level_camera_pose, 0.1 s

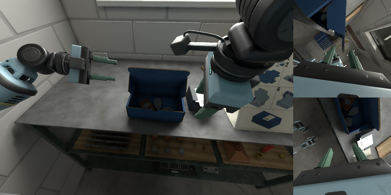R 134 204 193, 3 96 28, 24 -28 93, 62. L -114 203 337, 97 22 8, 11 -74 67, 44. Base. Head 6 44. Camera 427, 0 70 71, 100 0 0
R534551298503596528524472593062 L471551334597522508511426567044 B500500500 E500500

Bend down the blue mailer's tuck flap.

R533550295502597523512477596062 L473550334599514500509437577044
